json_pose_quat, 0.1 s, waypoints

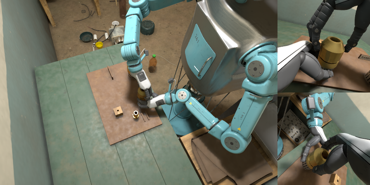R 411 55 895, 0 0 -100, -25 97 0, 61, tips 15 9 125, 24 84 125, 7 85 126. L 410 58 826, 40 -70 -59, -87 -50 0, 42, tips 15 -17 124, 21 -74 125, 4 -75 125. Base. Camera 569 457 1664, -15 -45 -88, -96 26 3
{"right": {"position": [0.411, 0.055, 0.895], "rotation": [0.001, -0.128, 0.992, -0.002], "gripper": 0.061, "thumb": [0.015, 0.009, 0.125], "index": [0.024, 0.084, 0.125], "middle": [0.007, 0.085, 0.126]}, "left": {"position": [0.410, 0.058, 0.826], "rotation": [0.226, 0.772, -0.447, 0.391], "gripper": 0.042, "thumb": [0.015, -0.017, 0.124], "index": [0.021, -0.074, 0.125], "middle": [0.004, -0.075, 0.125]}, "base": [0.000, 0.000, 0.000]}

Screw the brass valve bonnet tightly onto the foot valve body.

{"right": {"position": [0.410, 0.057, 0.895], "rotation": [0.001, -0.448, 0.894, -0.001], "middle": [0.007, 0.084, 0.126]}, "left": {"position": [0.410, 0.058, 0.827], "rotation": [0.290, 0.683, -0.574, 0.346], "gripper": 0.028, "thumb": [0.019, -0.056, 0.112], "index": [0.020, -0.049, 0.118], "middle": [0.004, -0.060, 0.120]}}
